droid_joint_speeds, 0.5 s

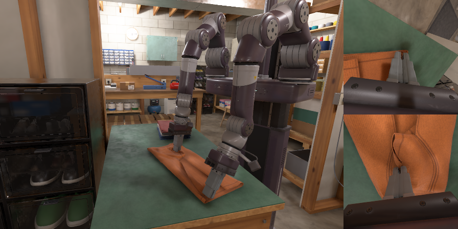R joints -10 19 92 59 -40 4 146, 357 -146 828, 13 -2 -99, 98 -12 13, 3. L joints -5 50 51 79 -1 -30 -91, 478 152 823, 49 -5 -87, 86 -10 50, 4. Torso joints 827. Base. Camera 873 465 1178, -60 -77 -23, -79 61 2

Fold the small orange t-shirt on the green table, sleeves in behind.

[-0.01, -0.05, 0.00, 0.04, 0.02, 0.01, 0.00, 0.48, 0.01, -0.08, 0.01, 0.07, -0.04, 0.02, 0.03, 0.53, 0.000, 0.000, 0.000, 0.000]
